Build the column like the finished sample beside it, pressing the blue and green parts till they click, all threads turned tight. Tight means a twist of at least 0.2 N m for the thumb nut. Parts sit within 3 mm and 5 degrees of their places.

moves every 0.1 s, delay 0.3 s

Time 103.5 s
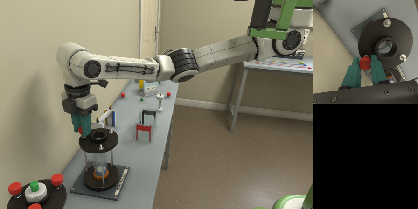C527 R447608403500600500574500432025e524563440

R501499500500559500500
R501499500500559500500e502501494
R501499499500559500500
R501499499500559500500
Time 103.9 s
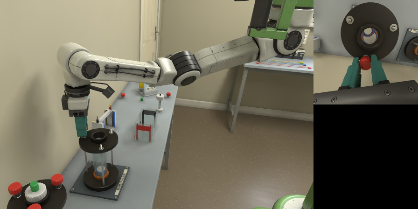C527 R447608403500600500498500400025e525564436

R501499499500560500500
R501499499500560500500
R501499499499559500500
R501499499499557500510
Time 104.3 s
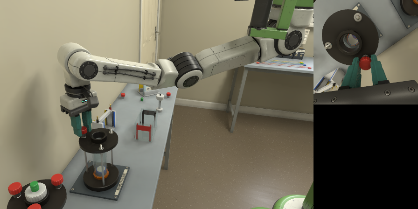C527 R447608403500600500423500436025e526563433

R501499499500547500507
R500499499500534500500
R500499499500519500500
hold
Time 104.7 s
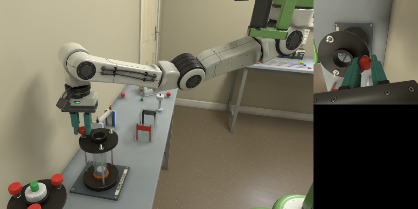C527 R448608403500600500401500514025e527563430

hold
hold
hold
hold
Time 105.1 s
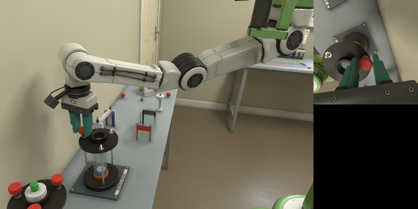C527 R448608403500600500407500537032e527562429

R501499500500488500500e499503506
R501499500500474500500
R501500501500459500500
R500500500499448500500
R500500500500442500500
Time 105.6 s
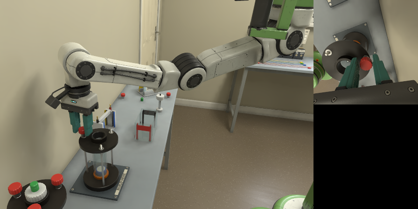C527 R448608403500600500402500520032e527563430

R500499500500441500500
R500499500500441500500
R500500500500441500500
R501500500500441500500
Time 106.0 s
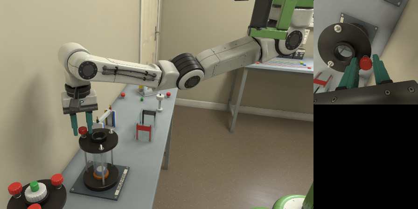C527 R448608403500600500417500444032e526564433

R501499500500441500500
R500499500500441500500e497498511
R500500500500441500500
R500500501500441500500
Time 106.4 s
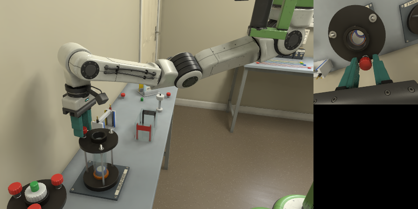C527 R448608403500600500488500401032e525564436

R500499500500441500500
R500499500500441500500
R500499500500441500500
R500500500500441500500
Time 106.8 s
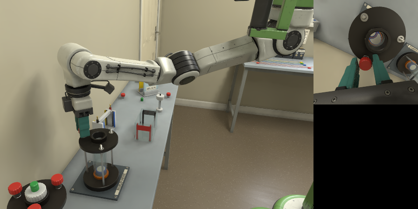C527 R448608403500600500567500426032e524563440

R501499500500442500490
R501499500500452500500
R500499501500468500500e499496507
R500500500500493500500
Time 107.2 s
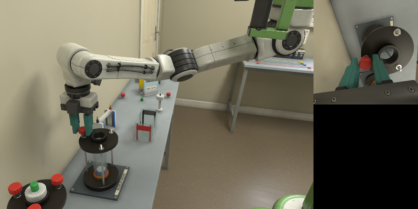C527 R448608403500600500600500502032e523561443

R501500500500518500500
R501500500500540500500
R501500500500553500496
R501500500500558500500
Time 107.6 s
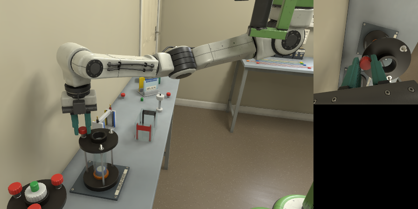C527 R448608403500600500599500517025e522561444

R501500500500560500500
R501500500500560500500
R501500500500560500500e502503494
R501500500500560500500
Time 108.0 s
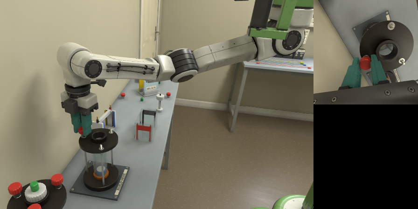C527 R447608403500600500581500442025e523563441

R501500500500560500500
R501500500500560500500
R501500500499561500500
R501500499499561500500
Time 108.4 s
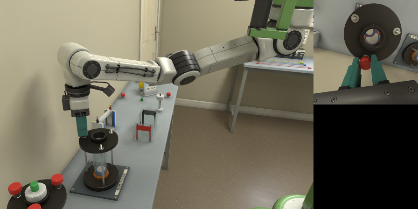C527 R447608403500600500520500402025e524563439

R501500500499560500500
R501500499499560500500
R501500500500560500500e502500494
R501500499500560500500
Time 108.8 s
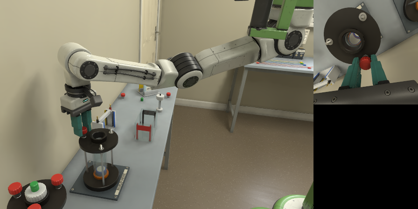C527 R448608403500600500430500428025e526564434

R501500500499558500510
R501500499499548500507
R501500500500533500500
R501500499500507500500
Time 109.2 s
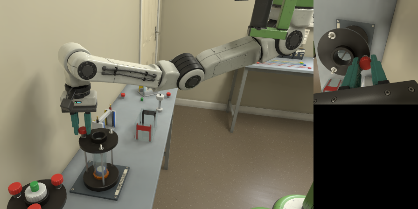C527 R448608403500600500400500505025e527564431

R501500500500483500500
R500500500500461500500
R500500501500448500500
R500499500500442500500
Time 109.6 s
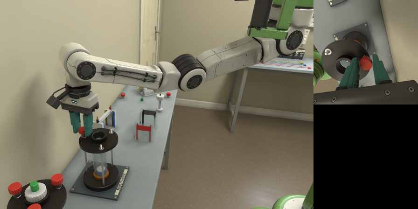C527 R448608403500600500402500520032e527564430

R500499500500441500500e497500510
R500499500500441500500
R500500501500441500500
R501500499500441500500
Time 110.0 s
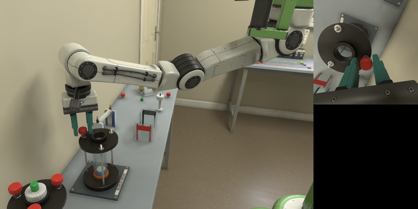C527 R448608403500600500417500444032e526564433

R501499500500441500500
R500499500500441500500
R500499500500441500500
R500499499500440500500e497496511
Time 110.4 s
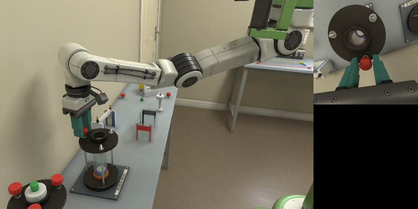C527 R448608403500600500488500401032e525564437

R500499500500440500500
R500500501500441500500
R501500500500441500500
R501499500500441500500
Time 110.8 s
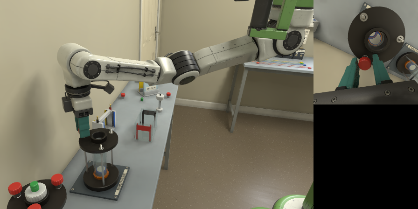C527 R448608403500600500567500426032e523563441

R500499500500443500490
R500500500500453500500
R500500500500468500500
R500500500500493500500
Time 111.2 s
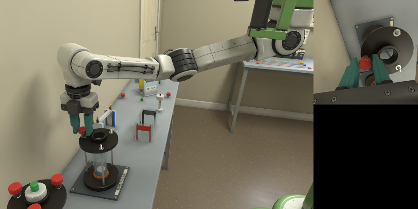C527 R448608403500600500600500502032e522561443

R500499500500518500500
R501499500500539500500
R501499500500552500500e502503497
R501499500500558500496
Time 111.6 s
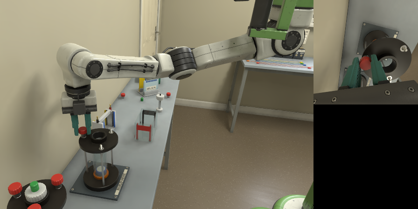C527 R448608403500600500599500517025e522561443

R501499500500560500500
R501499500500560500500
R501499500500560500500
R501499500500560500500
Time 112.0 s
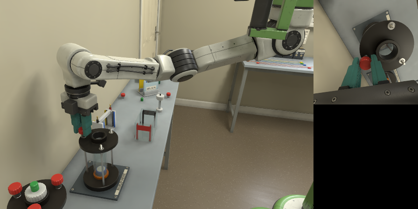C527 R447608403500600500581500441025e523562441

R501499500500560500500
R501499500500559500500
R502499500500559500500
R502499500499560500500e501503495
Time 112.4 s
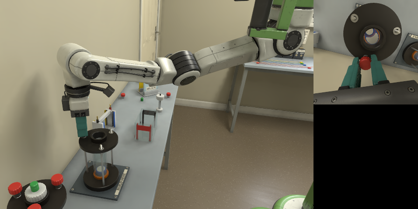C527 R447608403500600500508500400025e525563437

R501499499499560500500
R501499499499560500500
R501499499499559500500
R501499499500559500500
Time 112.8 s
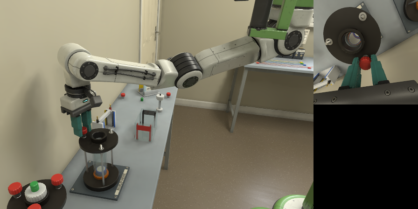C527 R447608403500600500430500429025e526564434

R501499499500558500510
R501499499500548500507
R501499499499535500500
R501499499499519500500
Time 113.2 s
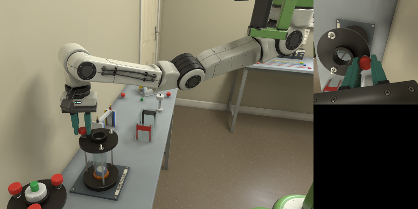C527 R448608404500600500400500505025e527563430

R500500500500507500500
hold
hold
hold
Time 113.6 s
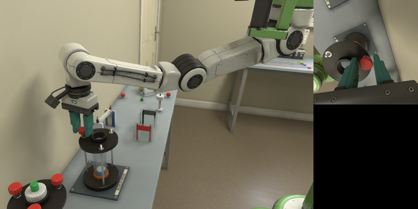C527 R448608403500600500407500537032e527563429

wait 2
R501499500500488500500e499502505
R501499500500474500500
R500499500500459500500
R500500500500448500500
R500499500500442500500
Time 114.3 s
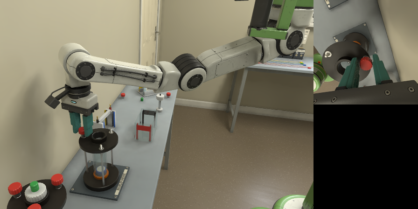C527 R448608403500600500405500532032e527563430

R500500500500441500500
R500499500500441500500
R500499500500441500500
R500499500500441500500e498500512
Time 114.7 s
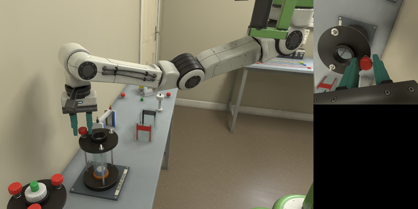C527 R448608403500600500412500453032e526564433

R500500501500441500500
R501500501500441500500
R501499500500441500500
R500499500500441500500
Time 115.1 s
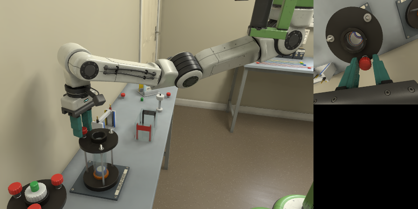C527 R448608403500600500477500403032e525564437

R500499500500441500500
R500499500500441500500
R500500500500440500500
R500500500500441500500
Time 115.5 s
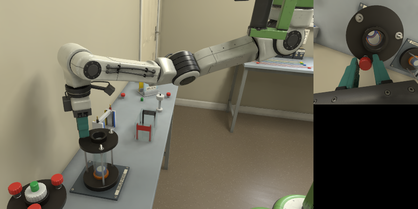C527 R448608403500600500559500419032e524563440

R501499500500443500468e497495510
R500499500500453500500
R500499501500467500500
R501500499500492500500
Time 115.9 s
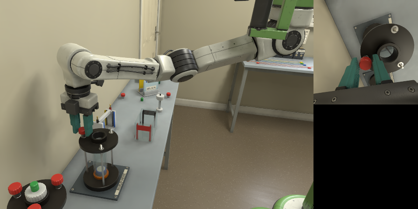C527 R448608403500600500600500491032e522561443

R500499500500517500500
R501500500500537500500
R501500500500550500500
R501500500500555500500
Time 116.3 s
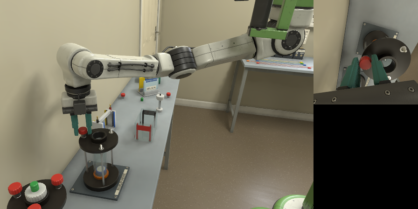C527 R448608403500600500596500527025e522561444

R501499500500557500500
R501499500500557500500
R502499500500557500500
R502499500500557500500e503504496
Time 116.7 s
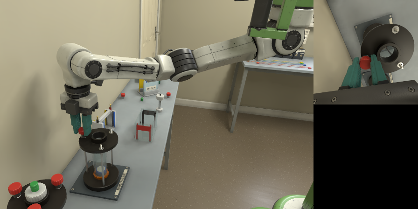C527 R447608403500600500589500455024e523562441

R502499500500557500500
R502499500500556500500
R502499500499556500500
R502499499499557500500
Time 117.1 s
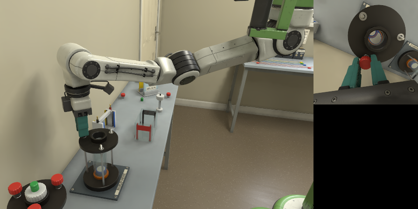C527 R447608403500600500528500404024e524563438

R502499499499557500500
R502499499499557500500
R502499499499555500500
R502499499499546500500e500501496
